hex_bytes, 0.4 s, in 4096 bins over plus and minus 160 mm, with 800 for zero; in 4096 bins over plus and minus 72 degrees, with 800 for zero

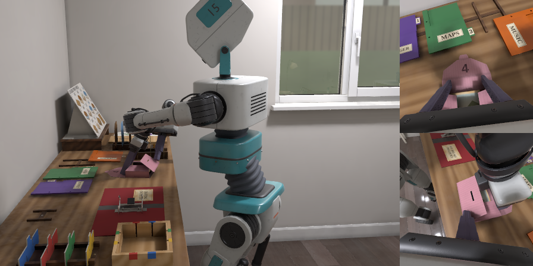R -201 546 1997, -20 85 -48, -92 1 39, 0. L -339 585 1947, -43 90 3, 6 0 100, 90. Base. Camera 602, 0 21 98, 100 0 0

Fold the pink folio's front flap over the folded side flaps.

82C8D486B737822933FFF80080080080080080049D800800800
